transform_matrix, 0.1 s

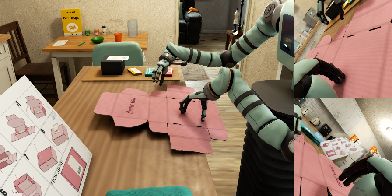R 550 -177 924, 25 52 -81, 35 73 58, 46, tips 13 10 105, 18 69 105, 4 69 105. L 424 36 876, 16 0 -99, -79 60 -12, 68, tips 12 1 105, 17 -79 106, 3 -80 105. Base. Camera 565 925 1363, 3 -90 -42, -100 -2 -2
right matrix: -0.902 0.353 0.249 0.550 0.432 0.734 0.524 -0.177 0.002 0.580 -0.815 0.924; gripper: 0.046; thumb: 0.013 0.010 0.105; index: 0.018 0.069 0.105; middle: 0.004 0.069 0.105
left matrix: -0.589 -0.793 0.156 0.424 -0.803 0.596 0.001 0.036 -0.094 -0.124 -0.988 0.876; gripper: 0.068; thumb: 0.012 0.001 0.105; index: 0.017 -0.079 0.106; middle: 0.003 -0.080 0.105
base: 0.000 0.000 0.000

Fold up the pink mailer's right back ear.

right matrix: -0.902 0.312 0.298 0.553 0.431 0.647 0.628 -0.181 0.003 0.696 -0.718 0.917; gripper: 0.042; thumb: 0.013 0.011 0.105; index: 0.018 0.068 0.105; middle: 0.004 0.067 0.105
left matrix: -0.588 -0.794 0.156 0.424 -0.804 0.595 -0.001 0.037 -0.092 -0.126 -0.988 0.873; thumb: 0.013 0.001 0.105; index: 0.017 -0.080 0.106; middle: 0.004 -0.080 0.105
